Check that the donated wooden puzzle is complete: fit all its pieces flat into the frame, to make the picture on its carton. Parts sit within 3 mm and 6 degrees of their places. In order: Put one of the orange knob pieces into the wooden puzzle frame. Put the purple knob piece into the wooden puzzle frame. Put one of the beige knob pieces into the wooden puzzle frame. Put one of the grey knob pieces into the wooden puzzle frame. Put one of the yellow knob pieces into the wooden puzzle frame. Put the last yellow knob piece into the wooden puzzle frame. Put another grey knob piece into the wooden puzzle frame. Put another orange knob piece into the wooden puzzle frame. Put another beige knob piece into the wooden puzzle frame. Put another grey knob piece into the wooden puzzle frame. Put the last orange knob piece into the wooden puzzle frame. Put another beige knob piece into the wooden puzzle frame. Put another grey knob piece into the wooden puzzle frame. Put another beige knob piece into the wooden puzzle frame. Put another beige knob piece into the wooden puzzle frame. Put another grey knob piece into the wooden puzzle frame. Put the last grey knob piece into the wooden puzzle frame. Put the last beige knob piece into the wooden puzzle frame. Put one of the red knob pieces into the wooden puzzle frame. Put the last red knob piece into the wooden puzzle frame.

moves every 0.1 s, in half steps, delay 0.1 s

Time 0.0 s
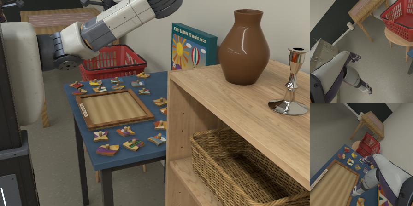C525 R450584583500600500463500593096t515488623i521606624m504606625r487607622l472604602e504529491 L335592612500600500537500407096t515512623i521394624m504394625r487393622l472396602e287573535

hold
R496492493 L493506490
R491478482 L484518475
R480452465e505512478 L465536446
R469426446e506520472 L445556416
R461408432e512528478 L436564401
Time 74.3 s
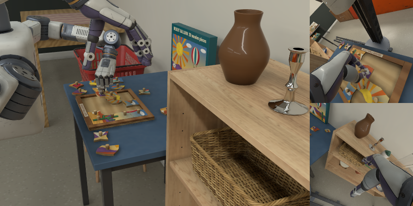C525 R481551413500600500593500538096t515488623i521606624m504606625r487607622l472604602e408532344 L442637584497600504519497598001t515465624i516442625m506454562r490457556l478459551e373575607

L473532554495494496500
L488532525
L497524509
L501512502
hold
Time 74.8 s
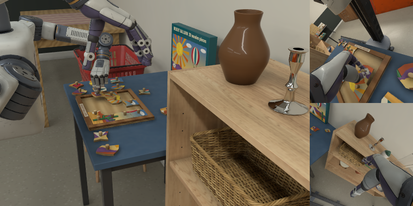C525 R481551413500600500593500538096t515488623i521606624m504606625r487607622l472604602e408532344 L436643596500600499514501599001t515465624i516442625m506454562r490457556l478459551e367576606

hold
hold
L500500500500504500500
L500502500500506500500
L500508500
L500514500
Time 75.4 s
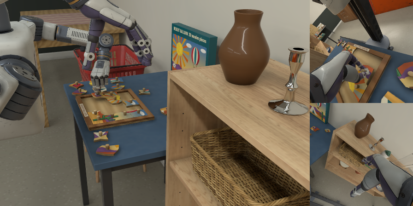C525 R481551413500600500593500538096t515488623i521606624m504606625r487607622l472604602e408532344 L436644597500600500516500599001t515465624i516442625m506454562r490457556l478459551e368576606

L501516504
L503512508
L504510507
L502508503
L501506502
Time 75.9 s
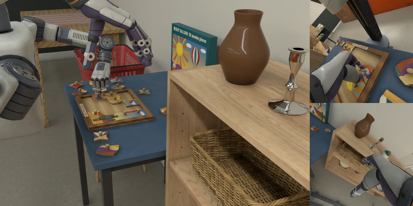C525 R481551413500600500593500538096t515488623i521606624m504606625r487607622l472604602e408532344 L437647597500600500516500599001t515465624i516442625m506454562r490457556l478459551e369577607

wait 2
Lt501495499i501505499
L500500500t500501500i500501500
Lt500502500i500498500
Lt500504500i499496500
L500498500t500508500i499491500m500500502r500501502l500501502
L500494500m500503504r501504503l500501504
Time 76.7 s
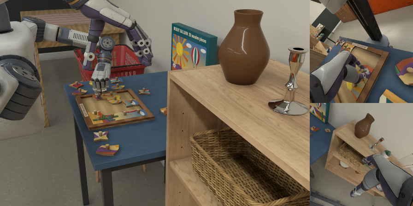C525 R481551413500600500593500538096t515488623i521606624m504606625r487607622l472604602e408532344 L437648598500600500516500599007t515468625i515439626m506455562r490457556l478459551e369577607

L500480500t500504500m500503506r500501505l500501503
L498468501i500499500m500500505r500501503l501501505
L486458512500496500500m500500504r500499505
L466456525500490500500l501501503
L435464550500478500500m500500502r500499503l500500502
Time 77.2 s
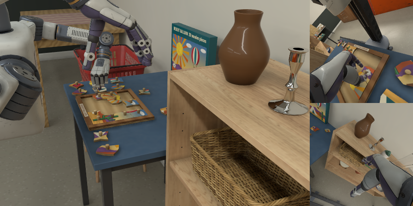C525 R481551413500600500593500538096t515488623i521606624m504606625r487607622l472604602e408532344 L435641599500600500515500599014t515474625i515432626m506457570r490459563l479461558e368576606

L408478567500472500500m500500502r500500502
L399504576500468500500m500500502
L408526567500470500500m500500502r500501501
L430538553500476500500m500500502r500501501
L455534534500486500500m500499502
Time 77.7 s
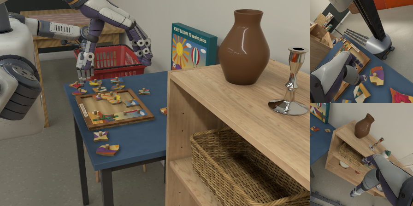C525 R480551413500600500593500538096t515488623i521606624m504606625r487607622l472604602e408532344 L415640613500600500492500600014t515474625i515432626m507457573r490459566l478461559e350571602

L478522517
L492508505501498502500
hold
hold
hold
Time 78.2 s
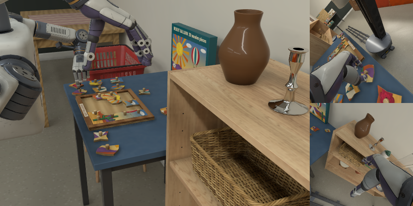C525 R481551413500600500593500538096t515488623i521606624m504606625r487607622l472604602e408532344 L411644617500600500488500599014t515474625i515432626m507457574r490460566l478461559e348571601

L500516500t500494500i500507500
L500532500
L500534500t500494500i501508500
L500522500t500495500i501508500
L501510502t500495500i501507500
Lt500499500i500504499
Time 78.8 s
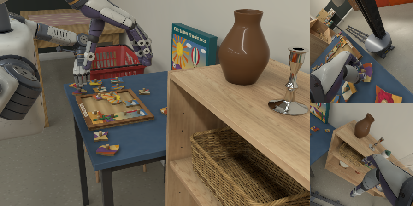C525 R481551413500600500593500538096t515488623i521606624m504606625r487607622l472604602e408532344 L411649617500600500488500599003t515467625i516441626m507456574r490460566l478461559e349571602

Lt500495498i501507497m500500499r500500499
Lt501490497i502511496m500500497r500500497l501500498
Lt501489497
L500498500m500500497r500500497l501499497
L500486500m500500497r500500497
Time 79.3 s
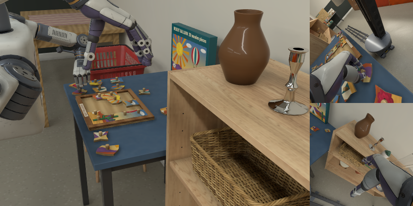C525 R481551413500600500593500538096t515488623i521606624m504606625r487607622l472604602e408532344 L411650617500600500488500599001t515466625i516443626m507456572r490460564l479460558e349572602

L502474496m500500497r500500497l500500498
L511460483500506500500m500500497r500500497l500500498
L525450465500514500500
L547450436500526500500m500500497r500499497l500499498
L568456410500536500500
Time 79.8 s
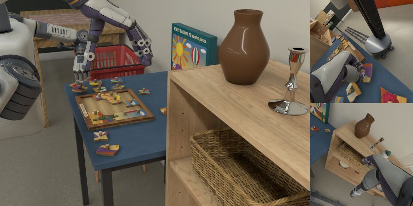C525 R481551413500600500593500538096t515488623i521606624m504606625r487607622l472604602e408532344 L413643614500600500492500600001t515466625i516443626m507456567r490460559l479460554e348571601

L579472394500542500500m500500497l500499498
L581488390498542501500r499499499l500499498
L580498388498542501500e589516523
L581500390498542501500t502490497m500499498r500499499e599514519
L579498391499542498500e611512513
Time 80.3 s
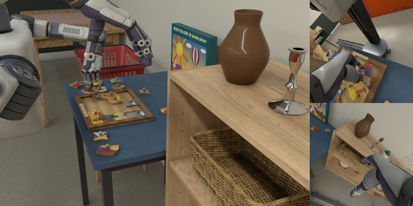C525 R481551413500600500593500538096t515488623i521606624m504606625r487607622l472604602e408532344 L430637590499600500523500597001t515466625i516443626m507456564r490458557l478458551e362574605

L579502391499542498500
L575506396499540498500r499499499
L567514409500536500500
L551524431500528500500
L533532455500518500500
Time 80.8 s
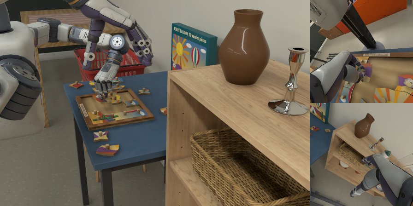C525 R481551413500600500593500538096t515488623i521606624m504606625r487607622l472604602e408532344 L448638566500600500554500584002t515466625i516443626m507455562r490457556l478458551e389578607

L515530479499508498500
L505522492
L500512500
L500506500500500500500
hold
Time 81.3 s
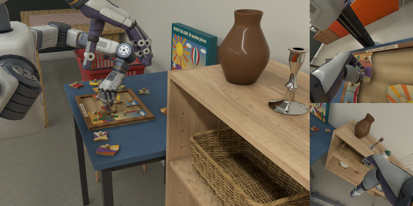C525 R481551413500600500593500538096t515488623i521606624m504606625r487607622l472604602e408532344 L453644560500600500561500579002t515466625i516443626m507455562r489457556l478458551e397582605

L500500500
hold
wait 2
L498500501
hold
hold
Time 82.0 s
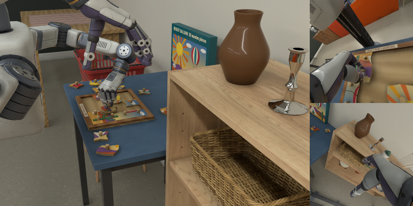C525 R481551413500600500593500538096t515488623i521606624m504606625r487607622l472604602e408532344 L453644560500600500561500579002t515466625i516443626m507455562r489457556l478458551e397582605

hold
L500500500500494500500
L501500497500490500500
L501506497500490500500e492494503
L501512497
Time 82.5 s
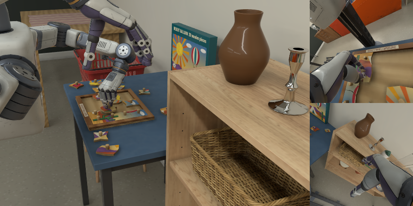C525 R481551413500600500593500538096t515488623i521606624m504606625r487607622l472604602e408532344 L452644560500600500557500582002t515466625i516443626m507455562r489457556l478458551e396582605

L499514496
L500512493
L498510494
L501510497
hold
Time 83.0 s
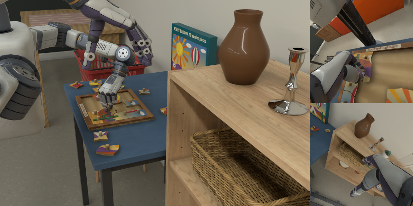C525 R481551413500600500593500538096t515488623i521606624m504606625r487607622l472604602e408532344 L452647559500600500556500583002t515466625i516443626m507455562r489457556l478458551e396582605

L500504500
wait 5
L499502498
hold
hold
Lt501495499i501504499
L500500500t500499500i500499500
Lt500502500i500498500
Lt500504500i499496500
L500498500t500509499i499489499m500500502r500501502l500501501
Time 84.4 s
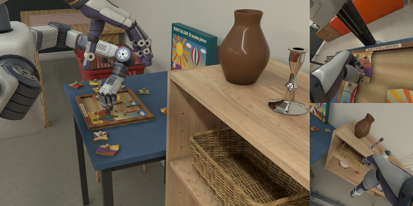C525 R481551413500600500593500538096t515488623i521606624m504606625r487607622l472604602e408532344 L452648559500600500556500583004t515468625i516442626m507455562r489457556l478458551e397582605

L500494500t500507499m500501507r501503503l501502505
L500480500t500503500i499494500m500501505r500502506l500501503
L501468497t500499500m500501507r500501504l501501505
L502458482500492500500i500501500m499500505l501501504
L504456459500484500500m499500505r500500502
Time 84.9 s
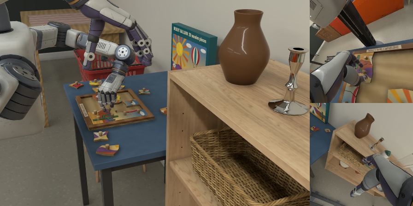C525 R481551413500600500593500538096t515488623i521606624m504606625r487607622l472604602e408532344 L452645559500600500556500583016t515475624i515432626m507457569r490460561l478460555e396582605

L507464424500468500500r500500502l500500502
L511474392500456500500r500500502e513496498
L512488373500446500500r500500502l500500501e521500496
L512494368500444500500r500500502e533498493
L514500367497444499500
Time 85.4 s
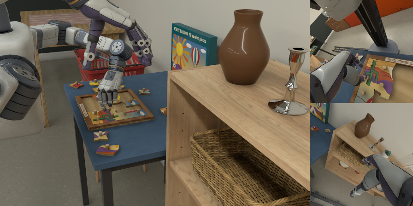C525 R481551413500600500593500538096t515488623i521606624m504606625r487607622l472604602e408532344 L454637540500600501533499594014t515474624i515432625m506457574r490460564l478460559e399580605

L515500369497446499500
L515500369499446498500
L512504368499444498500
L512516375499448498500
L511530388498454497500
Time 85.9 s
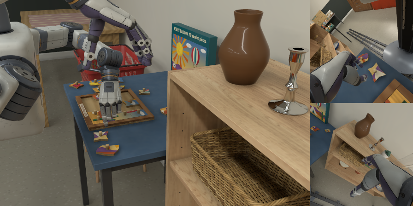C525 R481551413500600500593500538096t515488623i521606624m504606625r487607622l472604602e408532344 L458637509499600501488499599014t515474624i515432625m506457574r490460566l478461559e413581600

L508536414498464497500
L505534442496476498500
L503522472
L501510490500496500500e509506492
Le503496498
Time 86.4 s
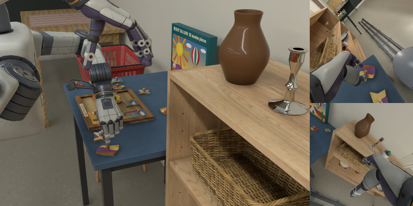C525 R481551413500600500593500538096t515488623i521606624m504606625r487607622l472604602e408532344 L460644491500600500463500593014t515474624i515432625m506457574r490460566l478461559e426589592

hold
hold
L501518502t500495500i500505500
L501532502
L500534500t500496500i500505500
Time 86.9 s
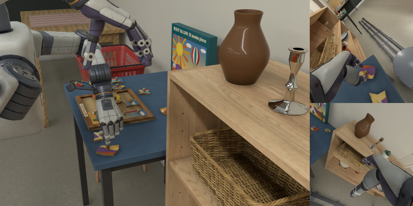C525 R481551413500600500593500538096t515488623i521606624m504606625r487607622l472604602e408532344 L460645491500600500463500593012t515473624i515434626m506457574r490460566l478461559e427589592

L502522499t500496500i500506500
Lt500496500i500506500
L500504500t500496500i501506500
Lt500498500i501503500
Lt500496499i501505498
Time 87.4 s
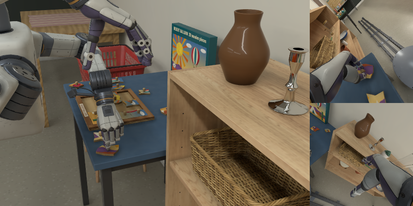C525 R481551413500600500593500538096t515488623i521606624m504606625r487607622l472604602e408532344 L460650491500600500463500593002t515467625i516442626m506457574r490460566l478461559e426592591

Lt501492497i501509496m500500497r500500498l501500498
L500498500r500500497
L500488500t501491497i501509497m500500497r500500497l501500497
L499474503t501494499i501506499m500500497r500500497
L498458518500506500500t501496499i501504499m500500497r500500497l500500498
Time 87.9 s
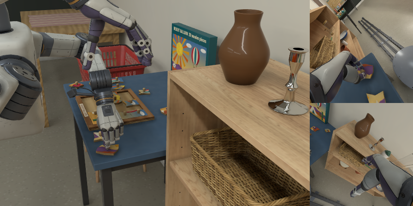C525 R481551413500600500593500538096t515488623i521606624m504606625r487607622l472604602e408532344 L460649491500600500463500593001t515466624i516443625m506456571r490460563l479461557e426591591

L493450540500514500500m500500497r500499498l500500498
L486450578500526500500l500499499
L480456609500536500500t500494499r500498499
L478472627500542500500i500505498
L476486632498544501500t501493498i501506498l500500499
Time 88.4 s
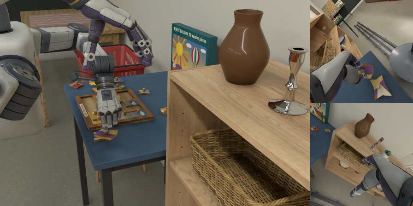C525 R481551413500600500593500538096t515488623i521606624m504606625r487607622l472604602e408532344 L458639504500600501477500597002t515466624i516443625m506456567r490459560l479460555e416582599

L476498632499546503500t501492498i501507498m500500498r500499499l500500498
L476500632501546502500i501508498r500499498l500499498e419490522
L476502632501546502500t501491497i501509497m500500497r500499498l500499498e432488516
L476502632501546502500m500499498r499499498e443490511
L476502632501546502500m500499498e457492507
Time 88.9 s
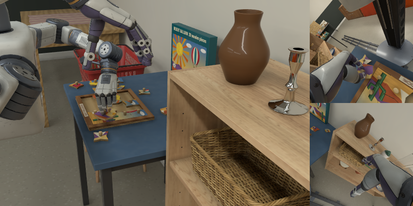C525 R481551413500600500593500538096t515488623i521606624m504606625r487607622l472604602e408532344 L452637534501600500513500599001t515466624i516443626m506456565r490457558l478459552e394578606

L476502632501546502500e467488505
L478502631501544502500
L476502632501544502500
L478508624503542501500
L479514611504540502500
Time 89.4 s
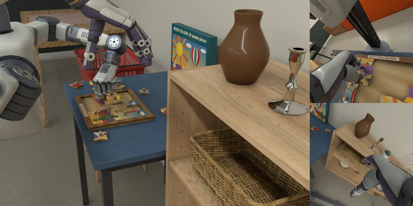C525 R481551413500600500593500538096t515488623i521606624m504606625r487607622l472604602e408532344 L446637565501600499547501588001t515466624i516443625m506455563r489457557l478459552e385576607

L485526586504530502500
L489534557502520503500
L492534529
L498526511t502494498i501506498
Lt501496499i500504499m500501502r500501501l501500501
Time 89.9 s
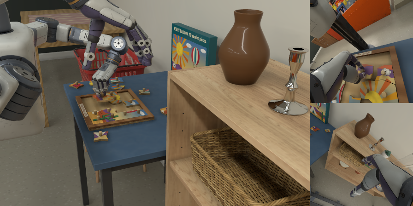C525 R481551413500600500593500538096t515488623i521606624m504606625r487607622l472604602e408532344 L442642583500600499565501576001t515466624i516443625m506455563r489457557l478459552e384578607

Lm500501503r500501502l501501502
Lm500501503
L500500500r500501502
hold
L500502500500504500500
L500502500500508500500
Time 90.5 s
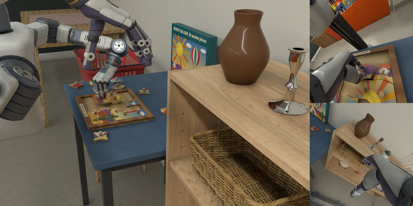C525 R481551413500600500593500538096t515488623i521606624m504606625r487607622l472604602e408532344 L442644584500600500565500576002t516466624i516443626m506456567r490459560l479460554e384578607

L500506500500510500500
L500512500
L499516503
L500514507
L501510509
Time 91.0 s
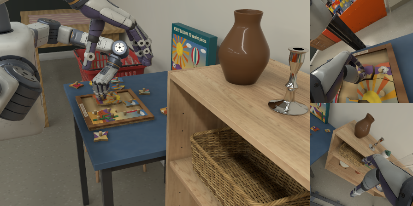C525 R481551413500600500593500538096t515488623i521606624m504606625r487607622l472604602e408532344 L442646584500600500569500573002t516466624i516443626m506456567r490459560l479460554e385579607

L501510504
L500508500
hold
L500502500
hold
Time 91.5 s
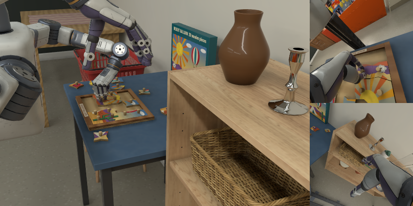C525 R481551413500600500593500538096t515488623i521606624m504606625r487607622l472604602e408532344 L442648585500600500569500573002t516466624i516443626m506456567r490459560l479460554e386580607

Lt500493498i501506498
Lt500495499i501505499
Lt500498500i500502500
L500500500t500501500i500499500
Lt500503500i499496500
Lt500505500i499494500
L500498500t500508500i499489500m500500502r500500502l500500502
L500494500t500504500i499488499m500500505e503490501
L500482500m500500505r500500502
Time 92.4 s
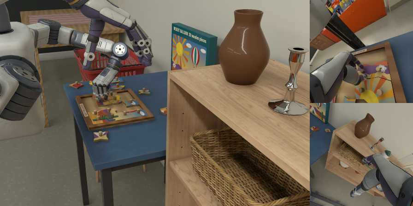C525 R481551413500600500593500538096t515488623i521606624m504606625r487607622l472604602e408532344 L442648585500600500569500573013t516473625i515435626m506456568r490459561l478460555e386580607

L499468503500498500500i500499500m500501503r500500502l500500502
L497458517500490500500i500502501m500500502r500500502
L492456539500476500500i500503500m500500502r500500502l500500502
L484462575500456500500r500500502
L477474603500438500500
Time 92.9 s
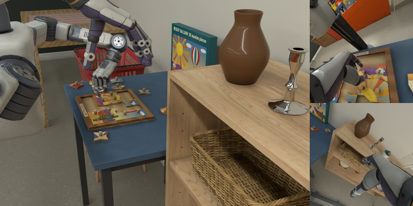C525 R481551413500600500593500538096t515488623i521606624m504606625r487607622l472604602e408532344 L441640589500600500561500579014t516474625i515432625m506457574r490459564l478460558e383577607

L472486621500426500500r500501501
L471498624500424500500r500501501l501501501
L473516616500428500500
L477532603502434499500
L482538579503450501500
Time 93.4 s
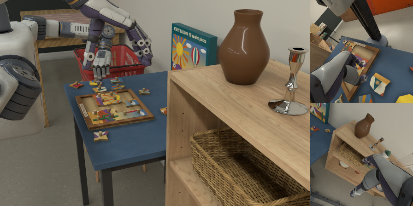C525 R481551413500600500593500538096t515488623i521606624m504606625r487607622l472604602e408532344 L435639616500600499508501600014t516474625i515432625m506457574r490460566l479461559e371575607

L489534553502468499500
L495520525
L498510508502496499500
hold
hold
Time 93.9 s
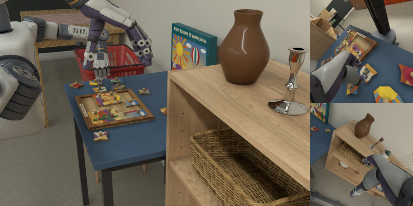C525 R481551413500600500593500538096t515488623i521606624m504606625r487607622l472604602e408532344 L433644626500600500488500599014t516474625i515432625m506457574r490460566l479461559e370577607

hold
L500516500t499495500i500504500
L502530499e507500500
L502532499t500495500i500504500
L502522499t500495500i500504500
Lt500495500i500504500
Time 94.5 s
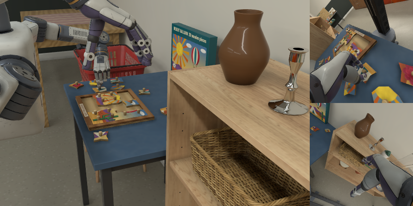C525 R481551413500600500593500538096t515488623i521606624m504606625r487607622l472604602e408532344 L433648625500600500488500599008t515469625i515436625m506457574r490460566l479461559e371577607

Lt500495500i500504500
L498500501t500495500i501504500
Lt500498499i500501499
Lt501495498i501505498m500500499r500500499
L500498500t501492497i501509497m500500497r500500497l500500497
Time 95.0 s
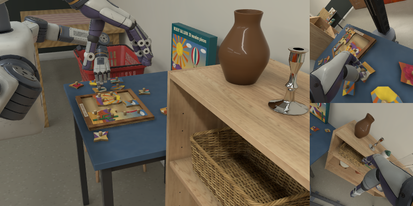C525 R481551413500600500593500538096t515488623i521606624m504606625r487607622l472604602e408532344 L433650625500600500488500599001t515464625i516439626m506457574r490460566l479461559e371577607

L500488500i501508498l501500497
L501474497m500500497r500500497
L501458480m500500497r500500497l501499498
L502450456m500500497l500500498
L503448417500504500500m500500497r500500497l500500498
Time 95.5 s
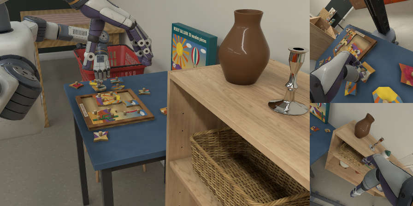C525 R481551413500600500593500538096t515488623i521606624m504606625r487607622l472604602e408532344 L433646624500600500488500599000t515463624i516440625m506456570r490460562l479460556e370576607

L502456386498506501500m500500497l500500498
L501470366498506501500m500500497r500499497l500499498
L502486360498506501500
L502498360500506500500m500500497r500499498l500499498
L504502364499506498500
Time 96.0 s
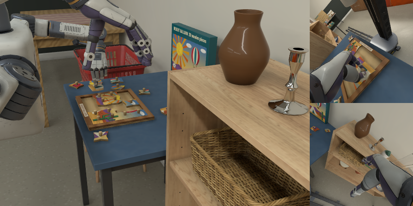C525 R481551413500600500593500538096t515488623i521606624m504606625r487607622l472604602e408532344 L434637599500600501492499600000t515463624i516440625m507456566r490459558l478459552e359573605

L501508370497506499500
L502514379497506499500m500499499r500499499l500499499
L503526410
L502532441
L501532473r499499499
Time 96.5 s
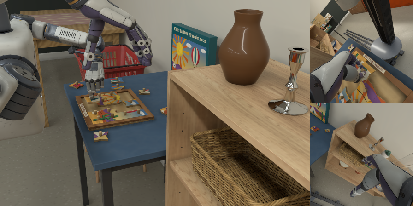C525 R481551413500600500593500538096t515488623i521606624m504606625r487607622l472604602e408532344 L435639570500600501497499600001t515463624i516440625m507455563r490458556l478458551e360574605

L500524488
L500514500
hold
hold
hold
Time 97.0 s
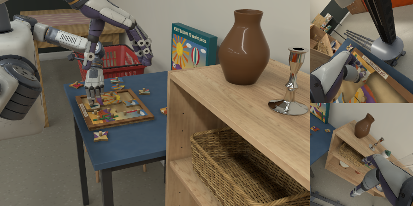C525 R481551413500600500593500538096t515488623i521606624m504606625r487607622l472604602e408532344 L435644567500600500497500600001t515463624i516440625m507455563r489457556l478458550e361575605

L500500500500506500500
L501502502500510500500
L503508501500510500500
L503514501e512498504
L500514500
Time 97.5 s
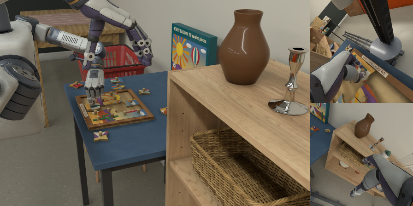C525 R481551413500600500593500538096t515488623i521606624m504606625r487607622l472604602e408532344 L435645567500600500502500600001t515463624i516440625m507455563r489457555l478458550e362576605

L500510500
L499510498
L499510498
hold
L500502500
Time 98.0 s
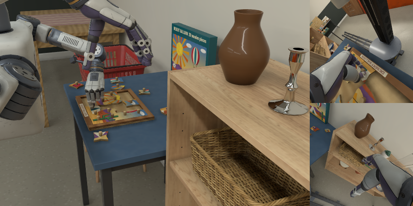C525 R481551413500600500593500538096t515488623i521606624m504606625r487607622l472604602e408532344 L435648567500600500502500600001t515463624i516440625m507455563r489457555l478458550e364575606

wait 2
Lt500496499i501504499
L500500500t500501500i500501500
L500498500t500502500i500498500
Lt500504500i499496500
L500498500t500509500i499492500m500500502r500501502l500501501
L500494500t500508500i500495500m500500504r500502506l501502505
L500482500t500505500m500501504r500501504l501501504
L502468503500498500500m500501507r500500503l501501505
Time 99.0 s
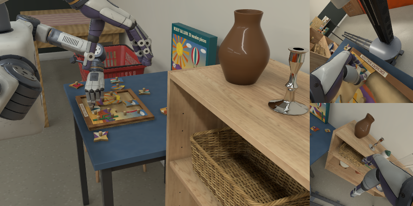C525 R481551413500600500593500538096t515488623i521606624m504606625r487607622l472604602e408532344 L435647567500600500502500600013t515472624i515433625m507455565r490459558l478459552e364575606

L514458515500484500500m500500504r500501505l500501504
L531456530500466500500m499499504l500501504
L562464558500436500500m499500502
L585474583500410500500m500500502r500500502l501500501
L599486598500394500500m500500502
